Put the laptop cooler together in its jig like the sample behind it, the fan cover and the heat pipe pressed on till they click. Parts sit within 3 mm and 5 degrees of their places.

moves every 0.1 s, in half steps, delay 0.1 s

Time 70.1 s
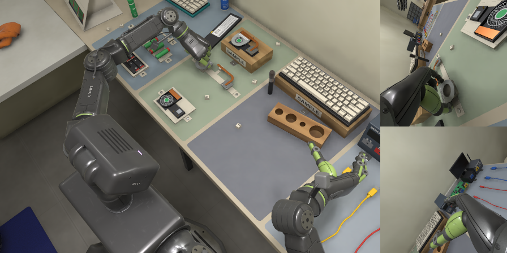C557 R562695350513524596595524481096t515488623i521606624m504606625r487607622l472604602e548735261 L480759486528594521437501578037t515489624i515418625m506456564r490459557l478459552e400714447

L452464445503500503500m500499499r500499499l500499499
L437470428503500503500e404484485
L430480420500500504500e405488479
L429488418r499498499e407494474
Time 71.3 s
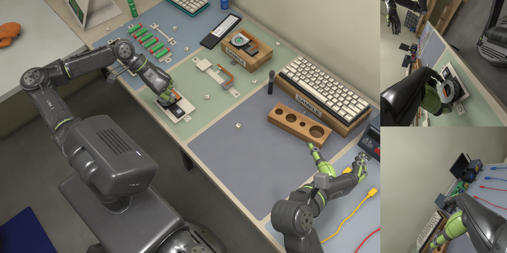C557 R561695350513524596595524481096t515488623i521606624m504606625r487607622l472604602e548735261 L446757446527594521437501578037t515488624i515418625m506455563r489457556l478458551e353711431

hold
hold
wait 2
L502500501
hold
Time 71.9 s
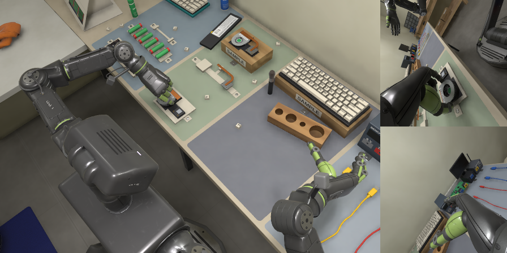C557 R561695350513524596595524481096t515488623i521606624m504606625r487607622l472604602e548735261 L446759446527594520438501578037t515488624i515418625m506455563r489457556l478458551e352711430

L503500499
hold
hold
L500498500
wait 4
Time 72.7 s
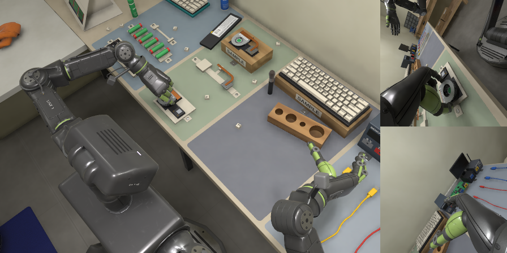C557 R561695350513524596595524481096t515488623i521606624m504606625r487607622l472604602e548735261 L446759446527594520438501578037t515488624i515418625m506455563r489457556l478458551e353711430

hold
L503500497507500505500
L506502496511498511500
L506502496509498510500
L503504497507500505500
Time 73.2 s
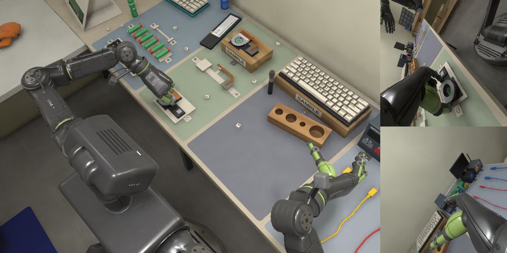C557 R561695350513524596595524481096t515488623i521606624m504606625r487607622l472604602e548735261 L447759446522594524437495578037t515488624i515418625m506455563r489457556l478458551e354711431

L501504498
L498502499
L497500503
L497500503
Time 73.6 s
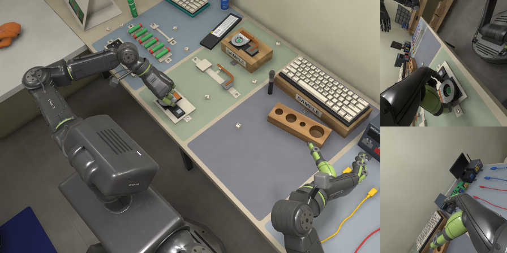C557 R561695350513524596595524481096t515488623i521606624m504606625r487607622l472604602e548735261 L447760446521594526438492578037t515488624i515418625m506455563r489457556l478458551e354711431

L497502503494500498500
L497502503490500493500
L499504502491500492500
L499504502
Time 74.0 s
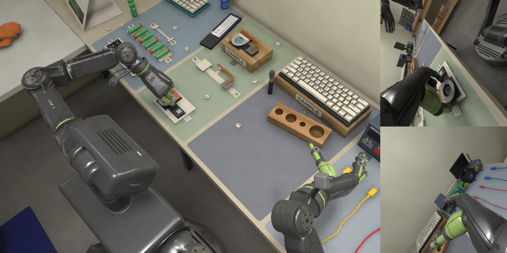C557 R561695350513524596595524481096t515488623i521606624m504606625r487607622l472604602e548735261 L446761446524595522438498578037t515488624i515418625m506455563r489457556l478458551e354711431

L498502499498500499500
hold
hold
hold
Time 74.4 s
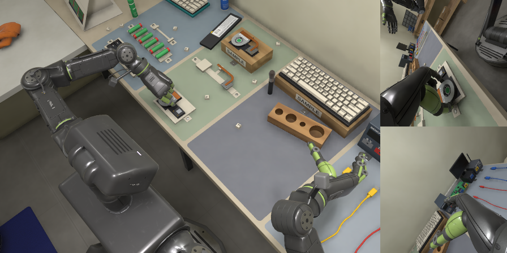C557 R561695350513524596595524481096t515488623i521606624m504606625r487607622l472604602e548735261 L446761446525595520438500578037t515488624i515418625m506455563r489457556l478458551e353712431

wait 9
Lt500493500i500507500
Lt500499500i500501500
Lt500502500i500498500
Lt500504500i500496500
Lt500504500i500496500
Li500498500m500500501
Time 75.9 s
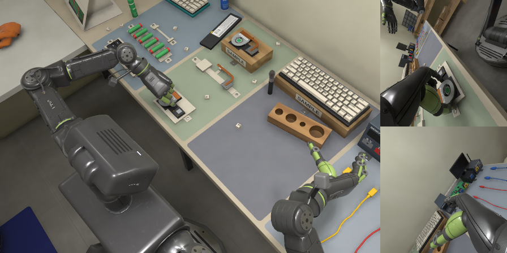C557 R561695350513524596595524481096t515488623i521606624m504606625r487607622l472604602e548735261 L446761446525595520438500578040t514490624i515415625m506455563r489457556l478458551e353712431

Lm500501505r500501502l500501501
Lm500502507r500502506l501502505
Lm500501507r500501504l501501504
Lm500500506r500502506l501501506
